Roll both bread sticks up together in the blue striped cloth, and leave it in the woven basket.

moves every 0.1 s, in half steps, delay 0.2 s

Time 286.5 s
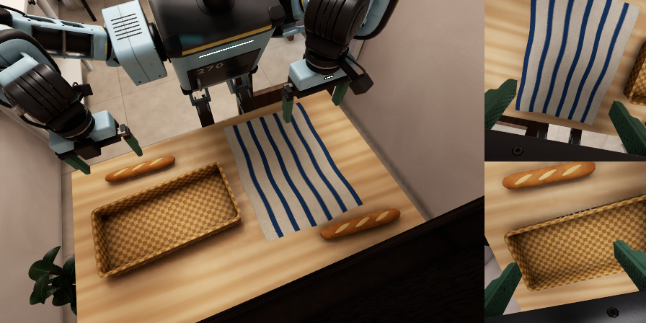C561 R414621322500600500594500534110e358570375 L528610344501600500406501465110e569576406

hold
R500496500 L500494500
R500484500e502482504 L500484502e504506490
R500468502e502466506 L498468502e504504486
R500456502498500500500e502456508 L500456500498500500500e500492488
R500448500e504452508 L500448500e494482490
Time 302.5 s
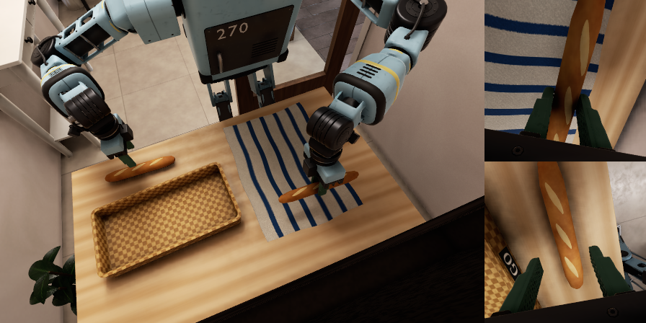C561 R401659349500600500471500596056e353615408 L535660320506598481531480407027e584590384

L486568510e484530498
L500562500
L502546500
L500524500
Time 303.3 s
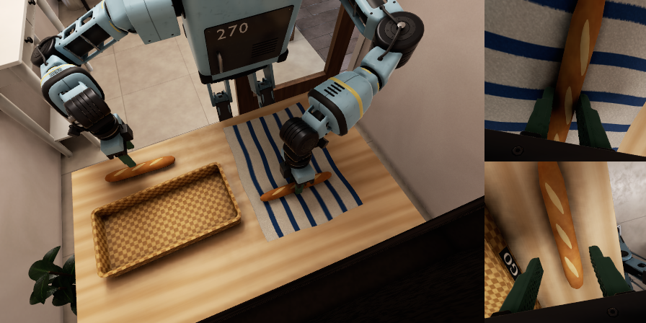C561 R401659349500600500471500596056e353615408 L525678327507598482532481407027e578599383

R498516498 L500500500
R496530496 L500492502
R494530496 L502462508
R494522496 L512436512
L544440511504500502500
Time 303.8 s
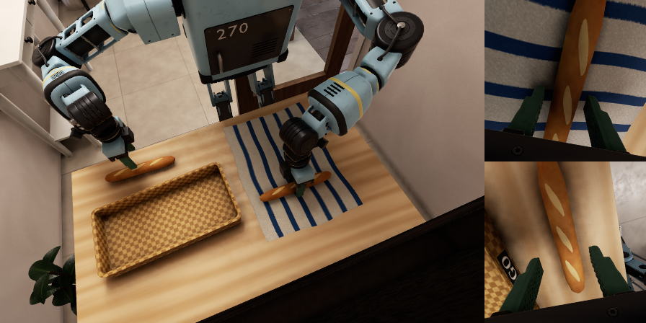C561 R401662348500600500471500596056e353615408 L525678327507598482532481407047e578599383

R500502498 L580460510508500504500
R500500498 L600474508508500504500
L606482506508500502497
L604488506510500502500
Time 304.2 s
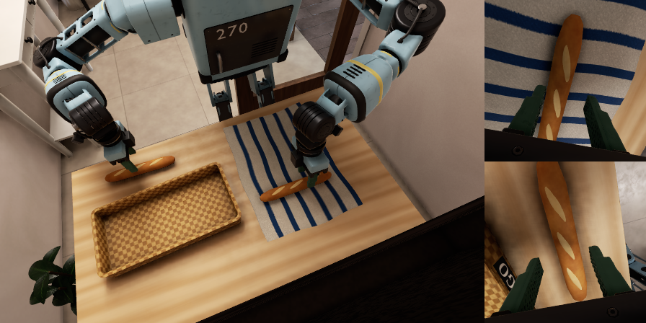C561 R400665348500600500471500596056e353616409 L534666330505599485533484407047e588592387

L604488504510500502500
L606488504508500502500
L604488504508500502497
L604488504508498502500
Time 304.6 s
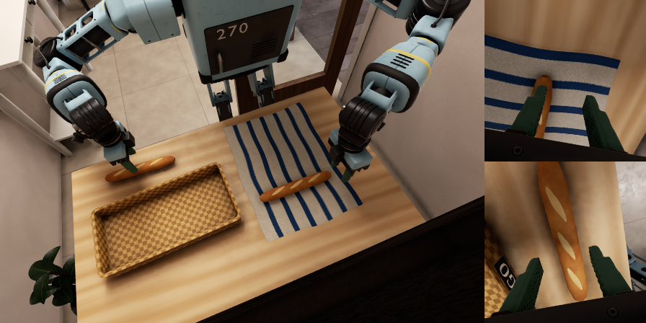C561 R400665348500600500471500596056e353616409 L555663331503600491533490406044e602590395

L600488504508498502500e529488529
L582490504508500502500
L558492503
L528496503502500500500
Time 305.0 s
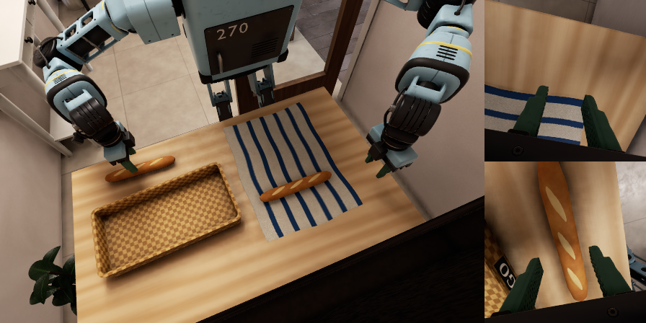C561 R400665348500600500471500596056e353616409 L580660333501600497533497406041e610589403

L508500500
hold
hold
R504522502 L500500500
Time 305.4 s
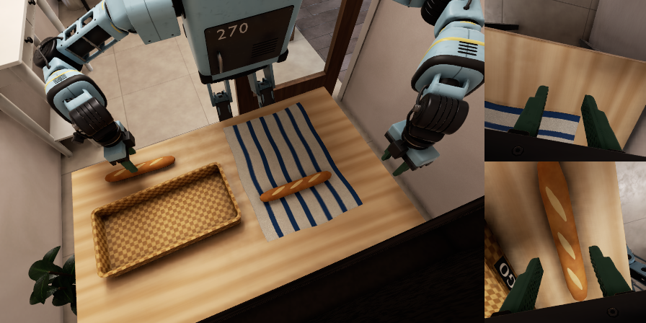C561 R400665348500600500471500596056e353616409 L588659333500600500533500406041e612588405

R508546504500500500497
R506556504
R502554502500500500497
R502544500
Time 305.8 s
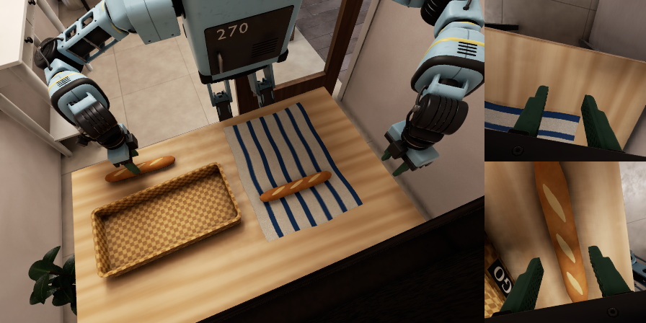C561 R401670348500600500471500596053e353616409 L588659333500600500533500406041e612588405

R502532500498500500497
R500518500
R500506500500500500500
hold
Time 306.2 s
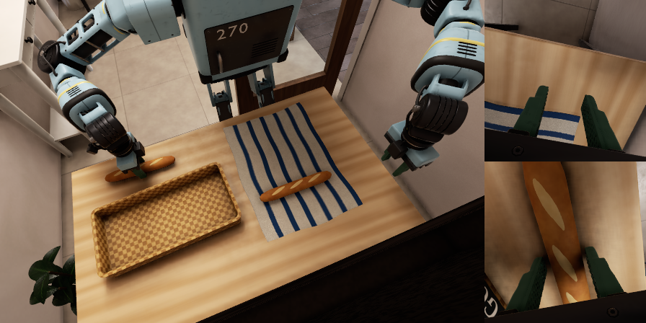C561 R401680348500600500471500596047e354618409 L588659333500600500533500406041e612588405

R500500500500500500497
hold
R500500500500500500497
hold
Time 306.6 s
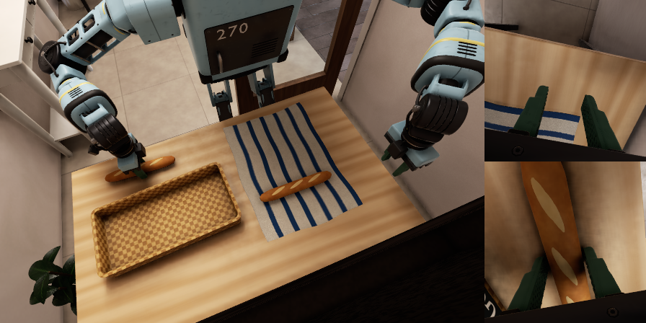C561 R401680348500600500471500596044e354619409 L588659333500600500533500406041e612588405

R500500500500500500497
hold
R500500500500500500497
hold
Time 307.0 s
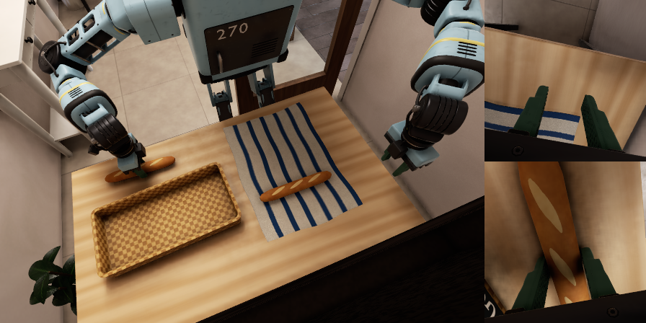C561 R401680348500600500471500596038e354619409 L588659333500600500533500406041e612588405

R500500500500500500497
hold
R500500500500500500497
hold
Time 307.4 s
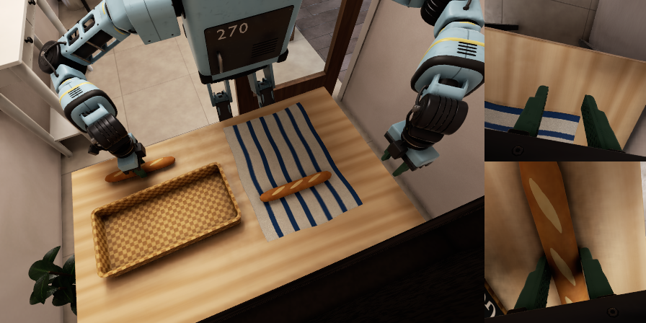C561 R401680348500600500471500596035e354619409 L588659333500600500533500406041e612588405

R500500500500500500497
R500494500
R500464500
R502430500500500500497
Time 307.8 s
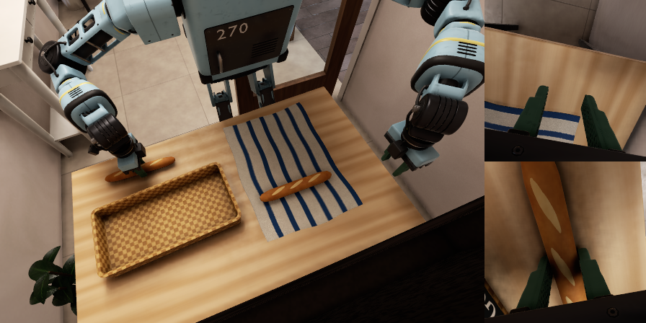C561 R401680348500600500471500596031e354619409 L588659333500600500533500406041e612588405

R514412500
R530412501
R546442497
R558476497502498500500
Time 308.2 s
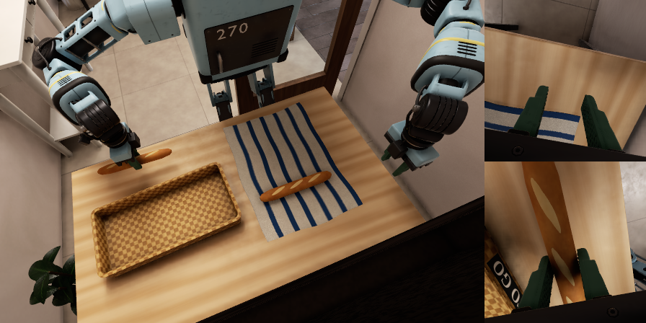C561 R403665348500600500471501596030e353615408 L588659333500600500533500406041e612588405

R562490497502498500497e506456432
R556494499e513476442
R550498499e519516460
R546502499
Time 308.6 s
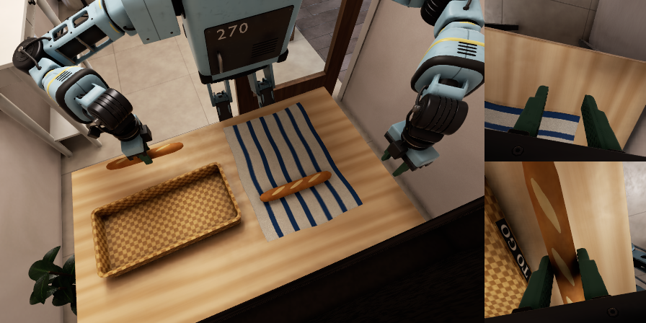C561 R416659348499600500470500596029e353606395 L588659333500600500533500406041e612588405

R548502497
R554500497
R576502498
R598502496e580562432
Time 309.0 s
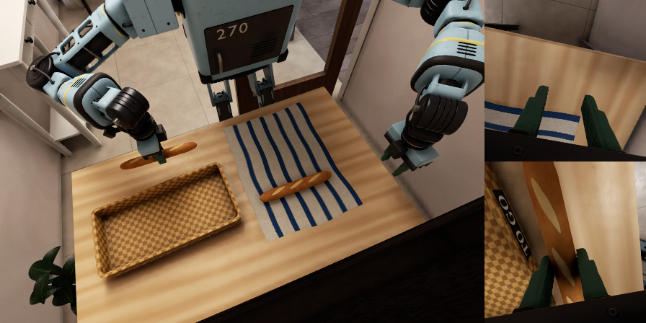C561 R426659347500600500471500596028e359614387 L588659333500600500533500406041e612588405

R608500497500498500500e584534420
R608500495e582514420
R606500496500498498500e584502424
R606502496e584492428
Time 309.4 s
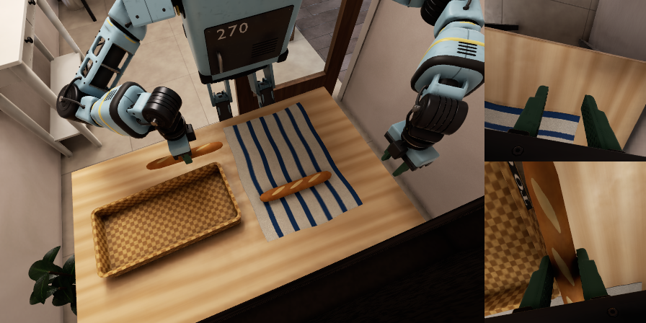C561 R448660347500600500470500595028e375626373 L588659333500600500533500406041e612588405

R606502496e588484432
R606500496500498500500e590474436
R608500499e593466440
R608500499e593460446
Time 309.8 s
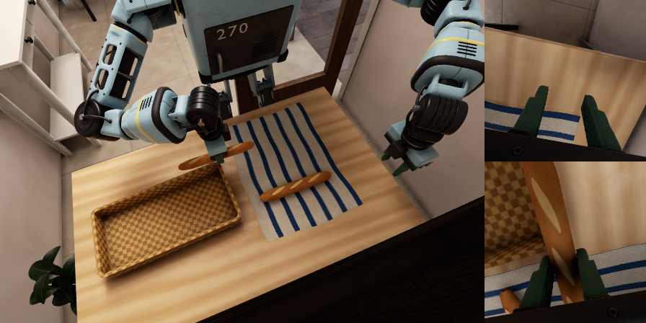C561 R471660346500600500469500595028e394625357 L588659333500600500533500406041e612588405

R606502496e595470460
R606500494500498498500e601486476
R604500496
R604508498
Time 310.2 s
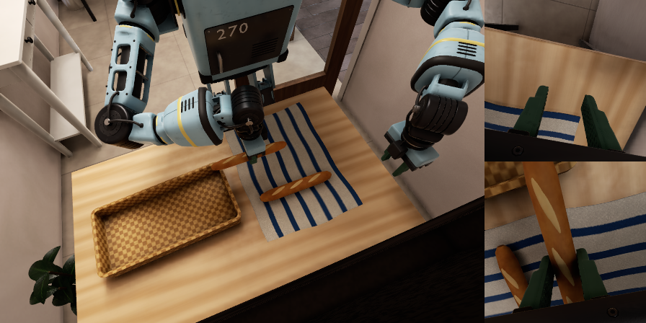C561 R492660345499600500468500595028e416618345 L588659333500600500533500406041e612588405

R594528498
R576548498
R540564499
R512568498
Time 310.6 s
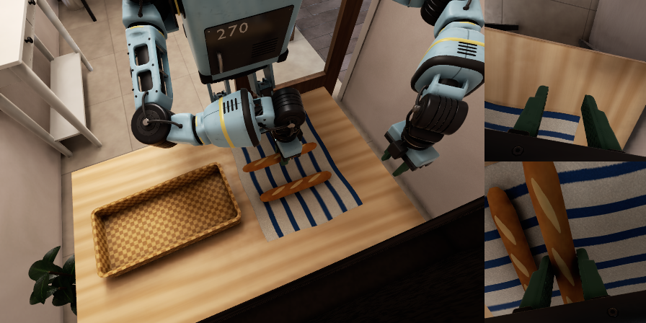C561 R516665344500600500467500595028e438618344 L588659333500600500533500406041e612588405

R498562500
R498544500
R498526500
hold
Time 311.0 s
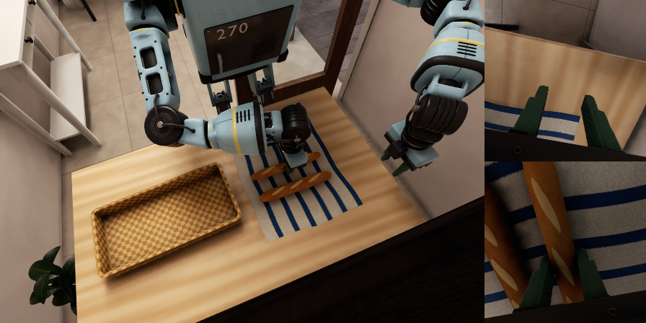C561 R519678344500600500467500595028e442624348 L588659333500600500533500406041e612588405

hold
R500498500500498500519 L496502496
R500498500 L473510477
R500492500 L445520457
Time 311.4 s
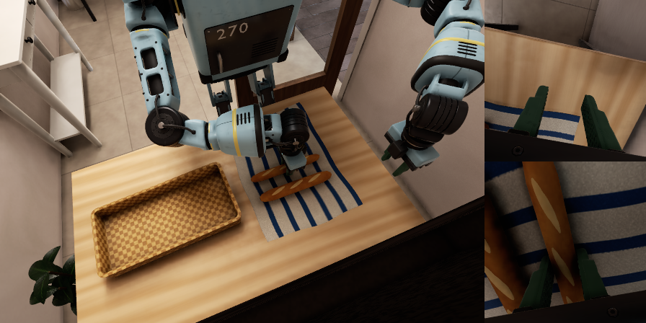C561 R519680344500600500467500594029e442625349 L588659333500600500533500406041e612588405

R498466496 L427526442
R496440488 L421528436500500500500
R489444460 L425542440
R482464428500500500497 L437554449
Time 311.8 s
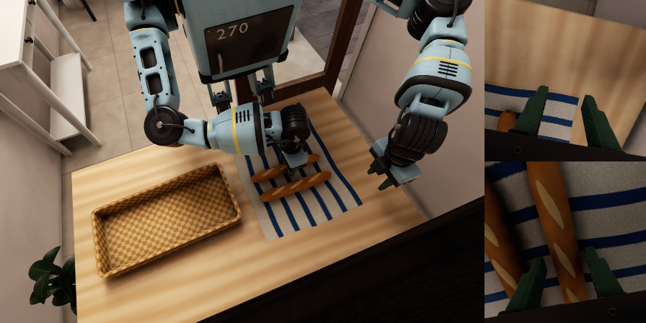C561 R519675343500600500467500594047e442624348 L576664323500600500533500406041e602591396

R476482409 L463558469
R476494403e492470486 L486550488
R476498403 L500530498
R476498403498500500497 L502510500
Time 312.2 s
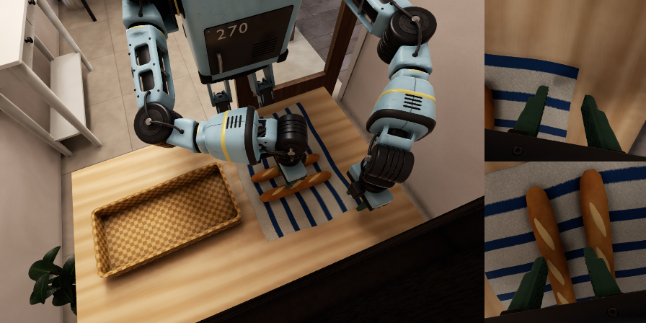C561 R515668328500600500467500594044e440618344 L564675314500600501533501406041e585599386

R476500403
R476502403
R478518411
R484536430
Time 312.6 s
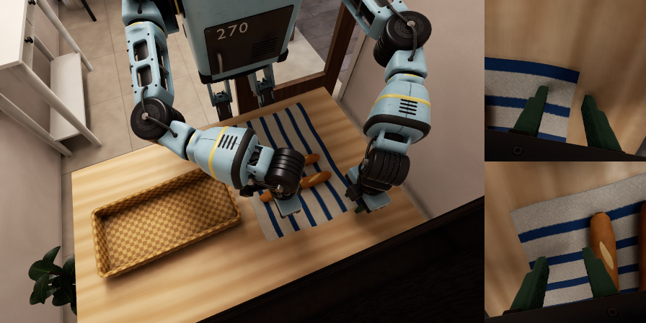C561 R510668309500600500466500594041e441612342 L565678314500600500533500406041e583601386

R491546458
R498542484
R500528498
hold
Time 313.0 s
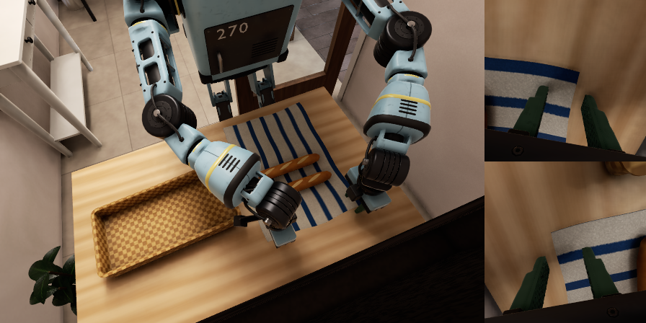C561 R506675293500600500466500594041e448611343 L565678314500600500533500406041e583601386

hold
hold
R502502500
R504504498 L504506498
R508510498 L506510496
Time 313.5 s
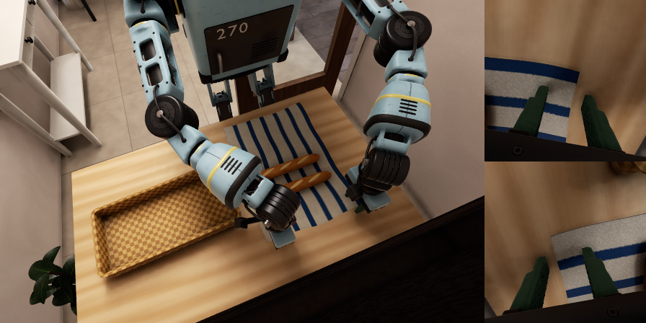C561 R506678293500600500466500594041e449612344 L565678314500600500533500406041e583601386

R506514498 L504514498
R502516500 L502516498
R500512500 L500514500
R500508500 L500508500
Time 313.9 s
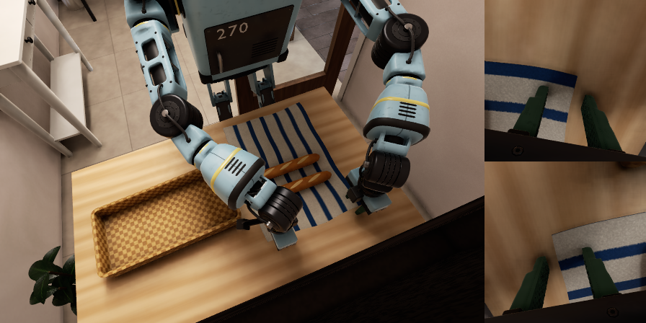C561 R507680293500600500467500594041e451613345 L565680314500600500533500406041e582602385

R500508500 L500508500
R500508500
R500510500
hold
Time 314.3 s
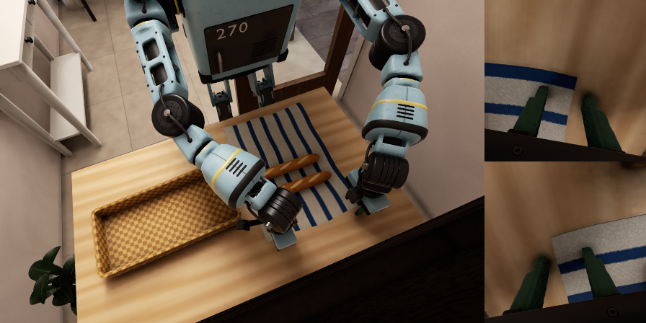C561 R507681293500600500466500594041e452613345 L565681314500600500533500406041e581603385

R500508500
R500508500500502500490 L500508500500500500490
R498506504 L500508504
R498506508500500500483 L498506506498500500488
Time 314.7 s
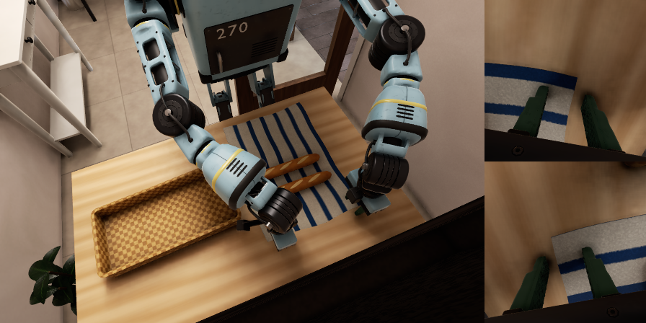C561 R507681293500600500466500594041e452613345 L565681314500600501533501406040e581603385

R496506508 L498506510
R496506508500500498491 L498506510500500500490
R496506510 L498506510500500500500
R496506508500500500494 L498506510500500500494
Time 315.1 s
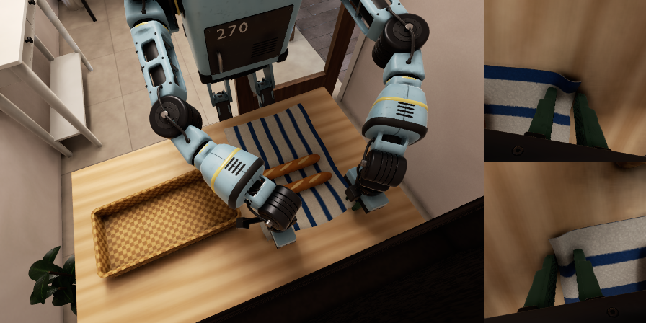C561 R507681295500600500466500594015e450614345 L565681315500600500533500406016e583603386

R494506512500500500494 L498506514500500500494
R494506512500500500495 L500506514500500500495
R494506508 L500508510
R496508504
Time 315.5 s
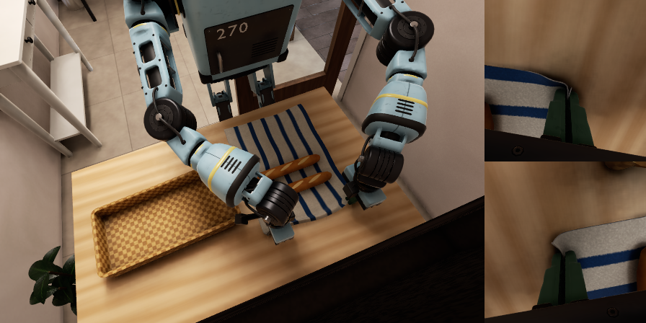C561 R506681297500600500466500594003e447615345 L564681317500600500533500406003e586602387

hold
hold
R492476512 L496476514
R485444526 L487446526
R477422541 L479424542
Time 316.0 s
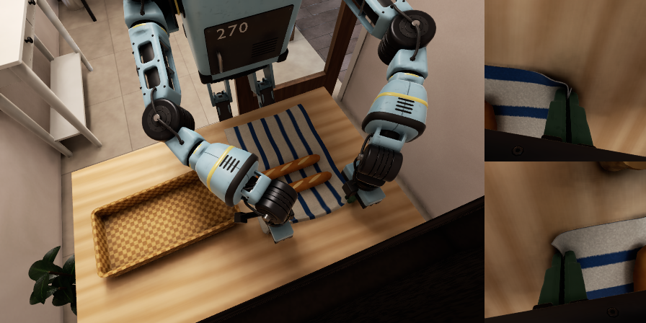C561 R506681297501600500466501594002e445616344 L564681318500600499533500406002e587602388

R471428561 L471428559
R466442575 L464444575
R464462583 L462462583
R464480587e442506505 L464480585
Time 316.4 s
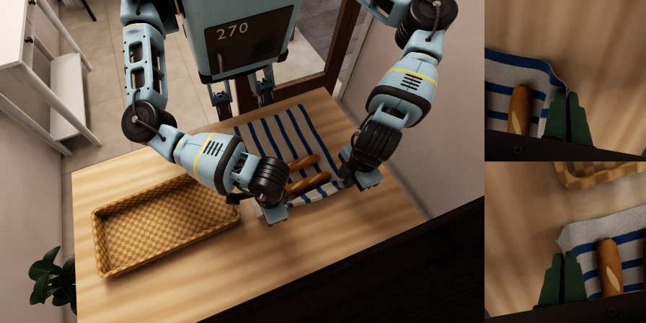C561 R502667306501600499466501594002e433614342 L559667327500600499533499406002e597594392

R468492583 L466492583
R472508575 L472508575
R474520569 L476518567
R479530562 L479530560
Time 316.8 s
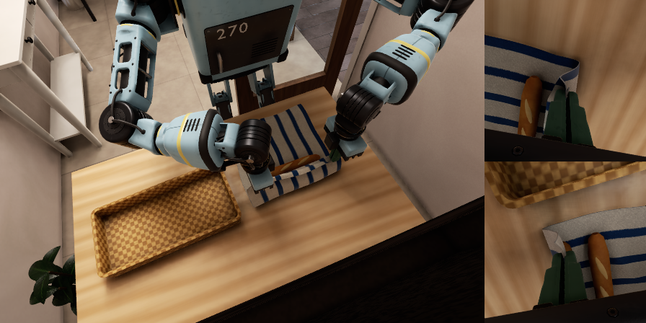C561 R495662324501600499466501594002e420615343 L551662344500600499533499406002e605590398

R481538554 L481538554502500500500e506514508
R485542540 L487542540
R491538526 L491538526502500500500
R496524512 L496524514
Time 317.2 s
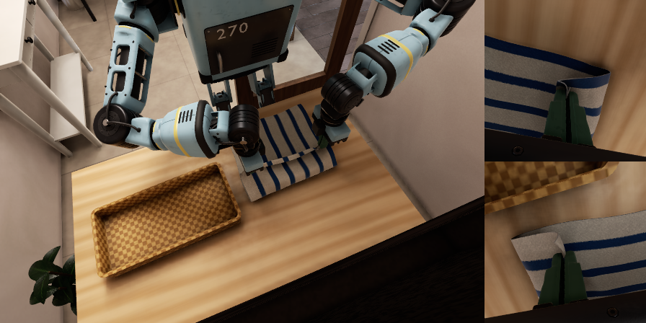C561 R490668338500600500467500594002e413620347 L546667358500600499533499406002e607592401

R498508504
L500502500
L500502500
hold
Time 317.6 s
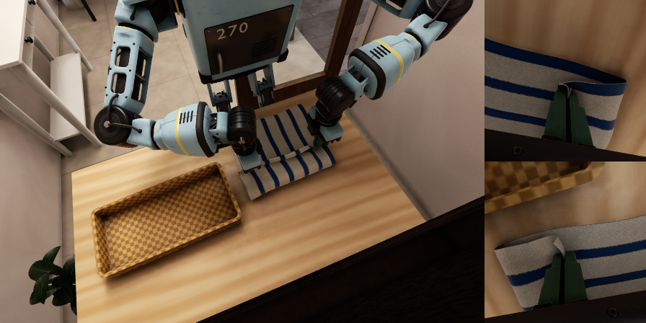C561 R489673342500600500466500594002e412623349 L545672361500600500533500406002e607595401

hold
R496502508500500502514 L498502510500500500514
R492502520500500502528 L493502522500500500528
R489504530 L489504532
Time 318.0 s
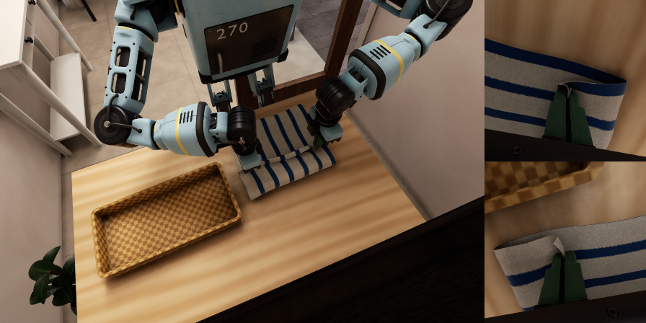C561 R488673342500600500467500594002e412623349 L545673361500600500533500406002e607595401

R489502538 L487502536
R485492548 L485492548
R481482558500500500504 L481482562500500500504
R476486573 L478484576e510494508
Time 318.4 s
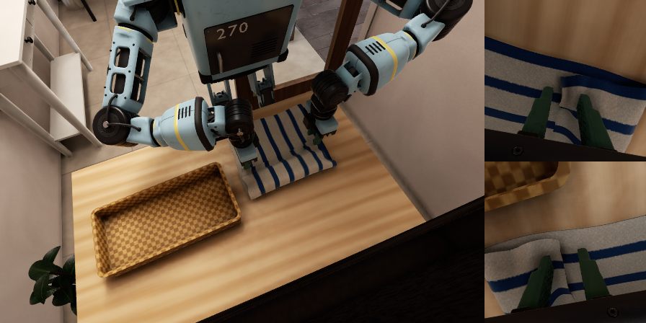C561 R486673349500600500467500594030e410624350 L543673369500600500533500406030e608596402

R474496585502500500504 L480494588502500500504e508502508
R474504589 L480504592e506514508
R476512587 L482512592e502524506
R478522584502502502500 L482522588e496532504
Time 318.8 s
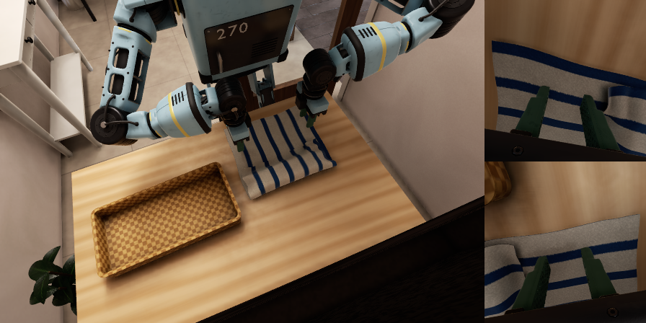C561 R481671366500600500467500594038e406626352 L538670386500600500533500406038e610596404

R478530576 L480530580502500500500
R483530558 L483530560
R487526538500500500503 L487526540502500500503
R494514516 L494514518
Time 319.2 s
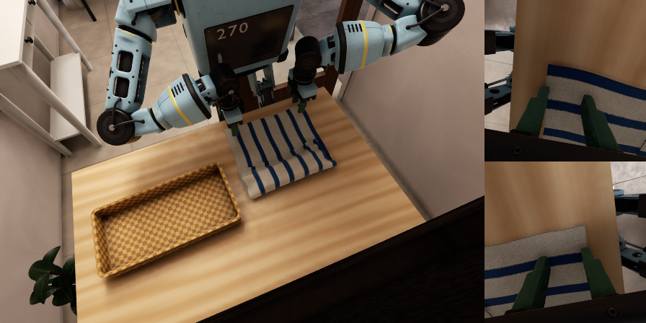C561 R476676383499600501467499595038e405633357 L534676404500600500533500406038e610602405

R498506504 L498506506500500500500
hold
hold
hold
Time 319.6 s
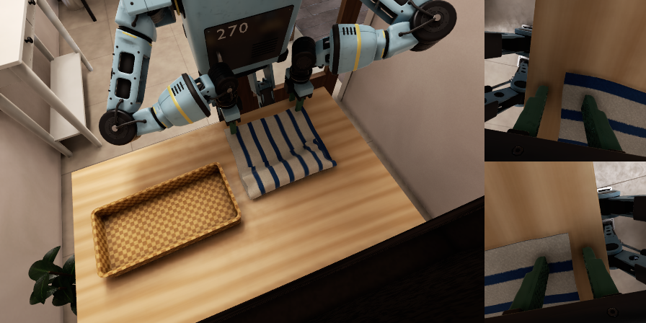C561 R475678386500600500468500595041e404635360 L533678408500600500533500406041e608607405

hold
R504502498 L502502492
R510506492 L506506484
R510508490 L508508484
R504508494 L504508490
R500506498 L502506498
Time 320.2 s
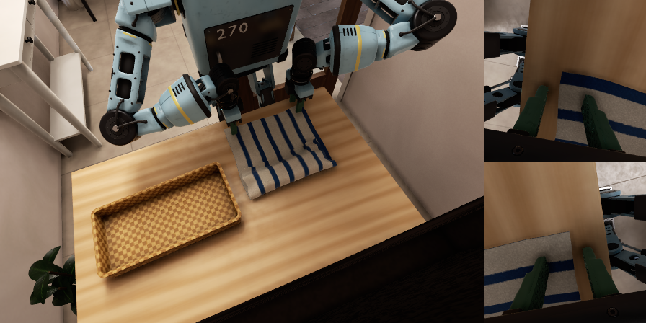C561 R476679386499600500467500595041e404636359 L533679406500600500533500406041e609607406

R500506500 L500506500
R500506502 L500506500
L500506500
R500504498500500500490 L500504500500500500490
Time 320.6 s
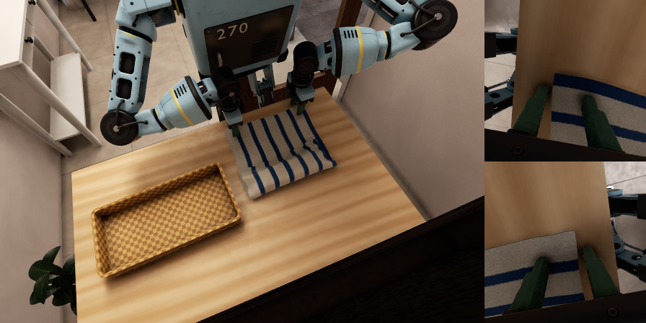C561 R476681385499600500467500595041e404636360 L534680405500600500533500406041e609607406

R502504492 L502504496
R504502490502500500486 L502504492502500500490
R504504490 L504506488
R502504490500500500490 L504506490500500500491
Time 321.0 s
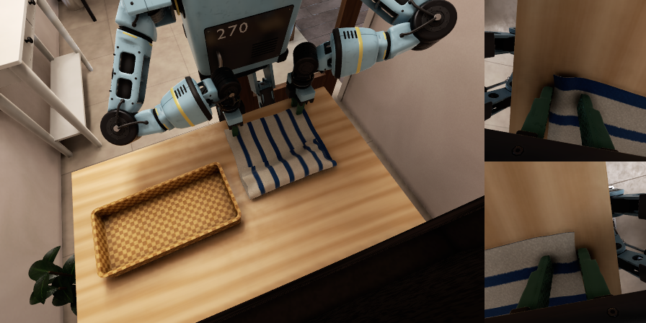C561 R476681385499600500467500595031e404636360 L534681404500600500533500406031e609607406

R502504488 L504504488
R504504488500500500494 L504504490500500500494
R504504486500500500494 L506504486500500500494
R504504488 L504504488
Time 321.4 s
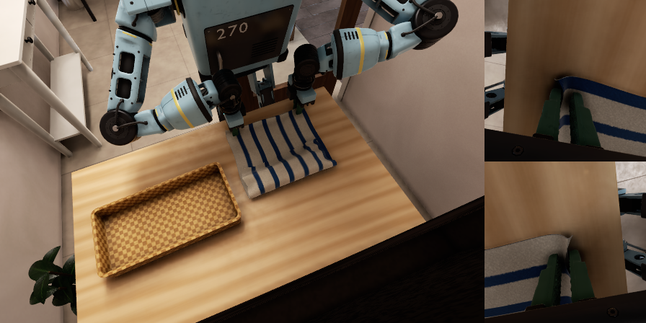C561 R477681383500600500467500594012e404635359 L535681402500600500533500406012e609606406

hold
L502506496
hold
hold
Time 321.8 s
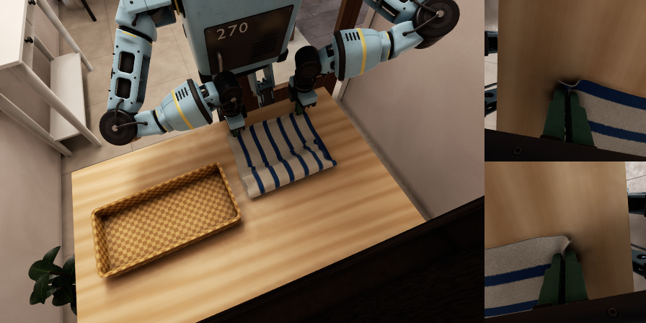C561 R478681381500600500467500594003e405635359 L535681401500600500533500406004e609606406

R502472486 L504472486
R505438474e511460466 L507438474
R509416464e517424444 L507418464500500500495
R511410458e517410442 L509414460
R513412448e513406448 L513414450
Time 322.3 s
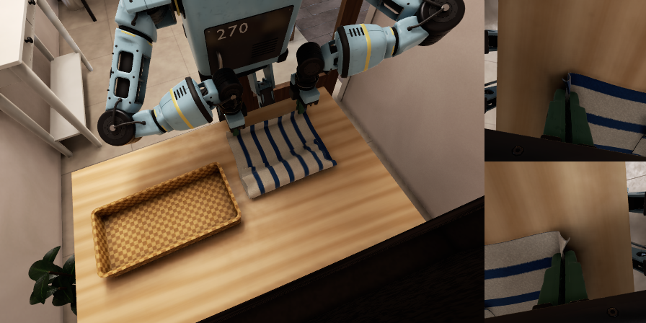C561 R479674378500600500467500594003e406631355 L536674397500600500533500406003e611601406

R517418438e511418462 L517418438
R522430430 L520430428
R524438423 L522438420
R526452415e512450482 L524452415
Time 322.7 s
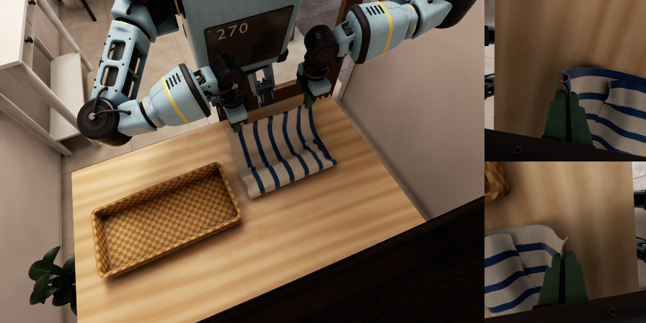C561 R482655367500600500467500595003e409612344 L539655387500600500533500406002e612588405

R530460407e516442482 L526460407
R530474403e520460486 L528476403
R530488403e526482491 L530490401498500500500
R530506403e532494493 L528506403
